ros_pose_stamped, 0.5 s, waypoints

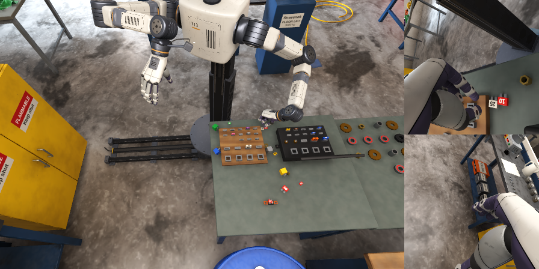R 520 19 1380, 0 0 -100, 100 0 0, 96, tips 15 -12 123, 21 106 124, 4 106 125, -13 107 122, -28 104 102. L 179 400 933, 26 -15 -95, 50 86 0, 0, tips 13 -36 124, 17 -58 127, 6 -44 74, -10 -40 66, -21 -39 59. Base. Camera 943 439 2019, -43 -26 -86, -46 89 -4
right_pose: {position: {x: 0.5202, y: 0.0187, z: 1.3798}, orientation: {x: -0.707, y: -0.707, z: 0.000, w: 0.000}}
right_gripper: {position: 0.0960}
right_thumb: {thumb_x: 0.0150, thumb_y: -0.0120, thumb_z: 0.1231}
right_index: {index_x: 0.0211, index_y: 0.1056, index_z: 0.1242}
right_middle: {middle_x: 0.0040, middle_y: 0.1063, middle_z: 0.1253}
right_ring: {ring_x: -0.0125, ring_y: 0.1067, ring_z: 0.1216}
right_little: {little_x: -0.0281, little_y: 0.1044, little_z: 0.1022}
left_pose: {position: {x: 0.1794, y: 0.3998, z: 0.9326}, orientation: {x: 0.259, y: 0.954, z: -0.038, w: 0.149}}
left_gripper: {position: 0.0000}
left_thumb: {thumb_x: 0.0130, thumb_y: -0.0358, thumb_z: 0.1239}
left_index: {index_x: 0.0174, index_y: -0.0578, index_z: 0.1266}
left_middle: {middle_x: 0.0063, middle_y: -0.0435, middle_z: 0.0741}
left_ring: {ring_x: -0.0099, ring_y: -0.0403, ring_z: 0.0658}
left_little: {little_x: -0.0213, little_y: -0.0393, little_z: 0.0593}
base: {forward: 0.0000, left: 0.0000, turn_left: 0.000}

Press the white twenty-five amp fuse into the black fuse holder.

right_pose: {position: {x: 0.5206, y: 0.0188, z: 1.3797}, orientation: {x: -0.707, y: -0.707, z: 0.000, w: 0.000}}
left_pose: {position: {x: 0.1796, y: 0.4005, z: 0.9249}, orientation: {x: 0.256, y: 0.954, z: -0.040, w: 0.150}}
left_thumb: {thumb_x: 0.0142, thumb_y: -0.0370, thumb_z: 0.1241}
left_index: {index_x: 0.0164, index_y: -0.0568, index_z: 0.1256}
left_middle: {middle_x: 0.0063, middle_y: -0.0435, middle_z: 0.0742}
left_ring: {ring_x: -0.0099, ring_y: -0.0404, ring_z: 0.0657}
left_little: {little_x: -0.0211, little_y: -0.0393, little_z: 0.0588}
base: {forward: 0.0000, left: -0.0001, turn_left: 0.000}
